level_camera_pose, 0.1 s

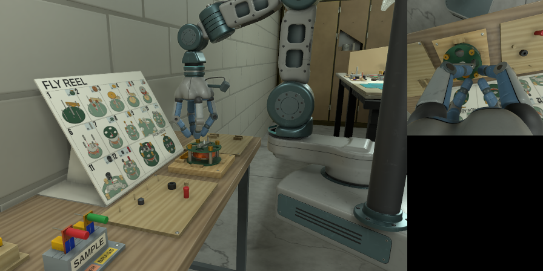R -25 207 858, 1 100 0, -97 1 -25, 24, tips 0 -22 158, 21 0 157, 0 22 157, -21 0 157. Base. Camera 317, 0 25 97, 100 1 0
R494552464501600500403501475024t500500500i500500500m500500500r500500500 B500500500

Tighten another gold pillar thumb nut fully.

R490553466500600500407500463024t500499500i501500500
